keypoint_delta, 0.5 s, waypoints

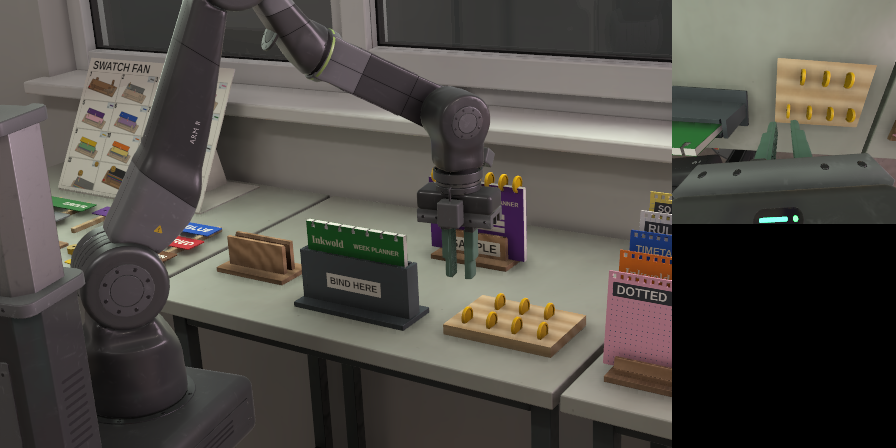R 137 607 1503, -1 100 0, 90 1 -45, 18. Camera 704, -2 33 94, 100 7 0

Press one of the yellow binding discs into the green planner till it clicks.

R505532497505500503499500493
